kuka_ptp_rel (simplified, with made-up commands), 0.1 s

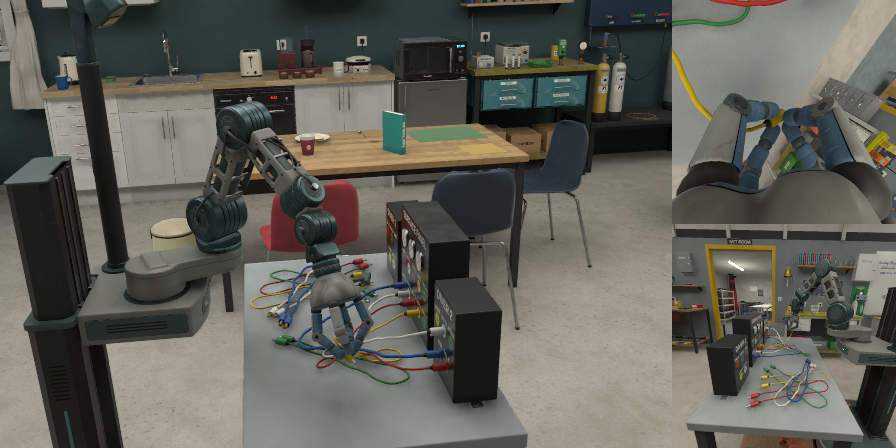R joints -20 66 20 120 12 10 50, 489 -319 136, 19 -49 -85, -23 -87 44, 12, tips 0 -21 156, 11 0 151, 0 9 150, -21 0 156. Torso joints 589. Base. Camera 348 -1524 862, 9 93 -35, 99 -11 -3

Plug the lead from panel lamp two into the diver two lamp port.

PTP_REL {A1 1.90, A2 0.78, A3 -1.96, A4 1.26, A5 -5.74, A6 0.99, A7 -7.90}
GRIP(0.0)
